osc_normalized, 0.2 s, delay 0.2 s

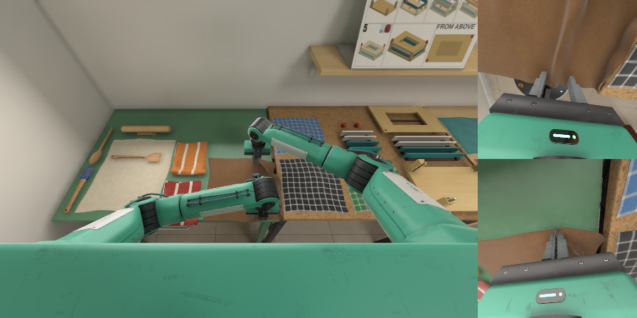R 613 -79 794, 1 0 -100, 0 -100 0, 3. L 354 -80 796, 0 0 -100, 1 -100 0, 44. Base. Head 0 55. Camera 127 -1 1506, 57 0 -82, 0 -100 0

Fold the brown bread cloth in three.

[0.000, 0.000, 0.000, 0.000, 0.000, 0.000, 0.92, -0.004, 0.006, -0.021, 0.000, 0.000, 0.000, 0.19, 0.000, 0.000, 0.000, 0.000, 0.000]
